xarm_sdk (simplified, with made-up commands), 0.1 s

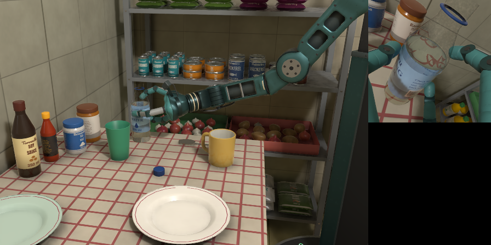R 437 -536 109, 50 -84 -21, -86 -51 0, 75, tips 0 -53 153, 34 19 152, -40 23 152. Camera 1057 420 496, -60 -72 -36, -77 64 1
arm.set_servo_cartesian([437.2, -536.4, 109.4, -179.8, -78.0, -59.3])
arm.set_gripper_position(432)
arm.move_thumb(0.0, -53.0, 152.6)
arm.move_index(33.6, 19.4, 152.5)
arm.move_middle(-39.7, 22.9, 152.5)

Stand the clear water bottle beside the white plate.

arm.set_servo_cartesian([437.1, -536.6, 109.3, -179.8, -78.0, -59.3])
arm.set_gripper_position(416)
arm.move_thumb(0.0, -52.7, 152.6)
arm.move_index(29.6, 17.4, 152.5)
arm.move_middle(-40.6, 22.9, 152.4)
